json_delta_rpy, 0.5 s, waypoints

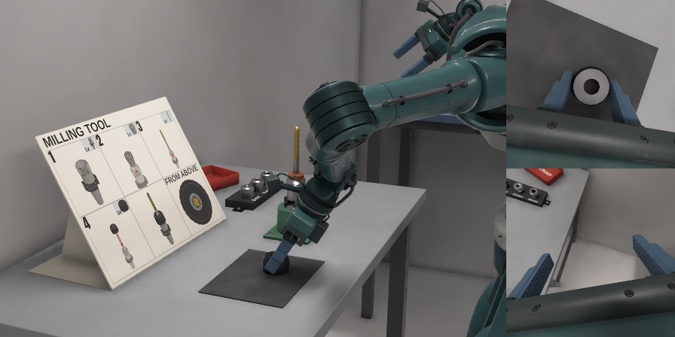R 334 -478 293, 74 3 -67, 34 -88 34, 110. L 418 235 25, 50 6 -86, 10 -99 -1, 49. Base. Camera -41 1545 599, 35 -90 -28, -93 -36 0

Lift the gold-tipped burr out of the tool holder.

{"right": {"position": {"x": -0.1, "y": 0.0, "z": 0.0}}, "left": {"position": {"x": 0.1, "y": 0.2, "z": -3.3}, "rotation": {"roll": 0.0, "pitch": -0.1, "yaw": -0.3}, "grip": 0.66}}
